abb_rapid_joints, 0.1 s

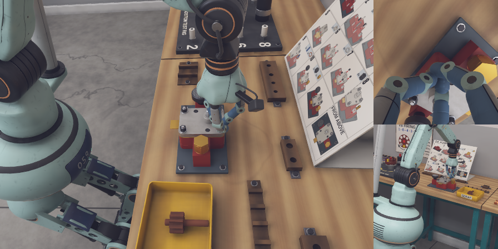R joints 3 12 106 2 51 160, 438 -19 902, 1 1 -100, -96 -28 -2, 0, tips 0 -3 145, 11 -6 146, 7 5 142. Torso joints 162. Base. Camera 467 -460 1359, -16 67 -72, 98 17 -7
MoveAbsJ [3.1,11.5,105.9,1.9,50.8,159.6], vmax, fine, tool0;
g_MoveTo 0.1;
Set_thumb [0.0,-2.8,144.6];
Set_index [10.9,-5.6,145.9];
Set_middle [7.4,5.4,142.1];
Set_torso [162.4];
Set_base [0.0,0.0,0.0];

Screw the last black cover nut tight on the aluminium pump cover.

MoveAbsJ [3.0,10.6,105.6,1.5,52.6,166.5], vmax, fine, tool0;
g_MoveTo 0.7;
Set_thumb [0.0,4.8,140.2];
Set_index [-8.3,-4.6,136.8];
Set_middle [9.8,-5.6,138.0];
Set_base [-0.1,-0.1,0.0];
